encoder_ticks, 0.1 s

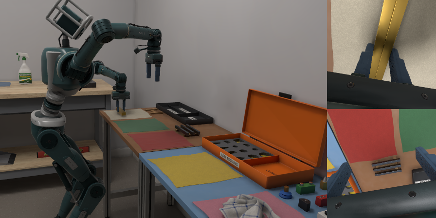R joints -19 130 27 102 127 -86 26, 410 -342 309, 0 0 -100, 0 100 0, 110. L joints 75 43 -92 117 74 -84 -17, 379 145 32, 1 0 -100, 100 -3 1, 28. Torso joints 364. Base. Camera -182 -1872 526, 38 90 -23, 92 -39 3
1833,3525,2360,3204,3495,1073,2347,110,2905,2541,997,3383,2893,1093,1860,28,364,0,0,2048

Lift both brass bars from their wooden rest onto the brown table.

1833,3524,2360,3205,3495,1073,2348,110,2906,2541,998,3384,2894,1092,1861,16,364,0,0,2048
